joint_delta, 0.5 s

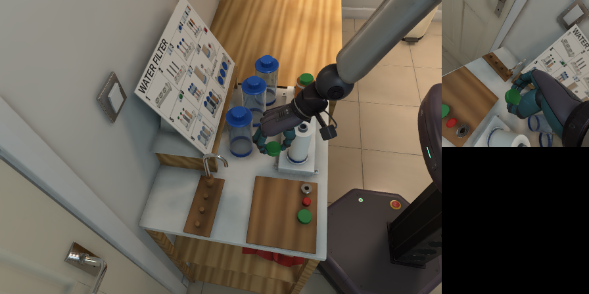R joints 4 28 12 124 6 -10 -15, 501 83 192, 2 -1 -100, 97 24 2, 31, tips 15 24 124, 23 71 125, 6 70 125, -10 42 57, -21 41 51. Torso joints 800. Base. Camera 484 547 868, 19 -54 -82, -98 -20 -9

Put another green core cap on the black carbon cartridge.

R947443743603279443566485t501520495i499493498m500488495r500500500l500500499 B500500500
